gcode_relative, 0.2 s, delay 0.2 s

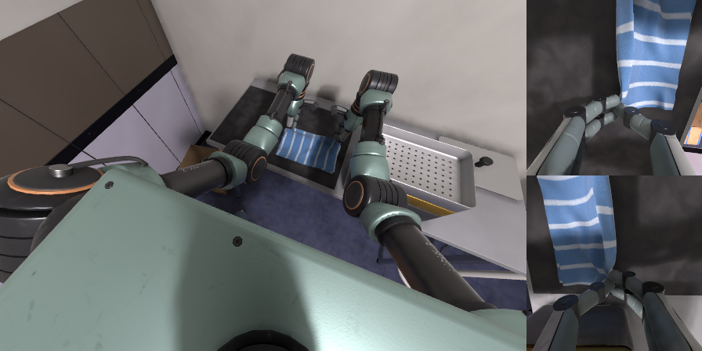R 635 -86 876, 1 7 -100, 100 1 1, 0, tips 0 -8 144, 12 1 146, -12 3 146. L 634 108 877, 6 -3 -100, -100 -1 -6, 0, tips 0 8 144, 12 -1 145, -12 -2 145. Base. Camera 114 24 1426, 42 17 -89, 37 -93 0

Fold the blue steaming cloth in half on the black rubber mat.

T1 G91 G1 X7.9 Y-1.2 Z7.9 A-0.4 B-1.7 C0.0 S0.0
T2 G91 G1 X7.9 Y-1.2 Z7.8 A-0.1 B-1.1 C0.0 S0.0
